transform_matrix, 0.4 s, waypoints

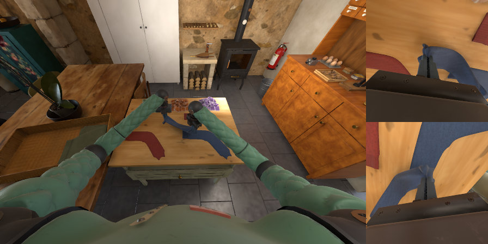R 679 -74 882, 1 0 -100, -83 -55 -1, 3. L 793 138 881, 0 0 -100, -2 -100 0, 3. Base. Head 0 50. Camera 141 1 1610, 64 0 -77, 0 -100 0
right matrix: 0.553 -0.833 0.007 0.679 -0.833 -0.553 0.000 -0.074 0.004 -0.006 -1.000 0.882; gripper: 0.003
left matrix: 1.000 -0.021 -0.002 0.793 -0.021 -1.000 0.000 0.138 -0.002 0.000 -1.000 0.881; gripper: 0.003
base: 0.000 0.000 0.000
head: -0.002 0.872

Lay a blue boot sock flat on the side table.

right matrix: 0.533 -0.846 -0.006 0.628 -0.846 -0.533 0.005 -0.224 -0.008 0.002 -1.000 0.879; gripper: 0.001
left matrix: 0.999 -0.048 0.002 0.748 -0.048 -0.999 0.006 -0.015 0.002 -0.006 -1.000 0.879; gripper: 0.001
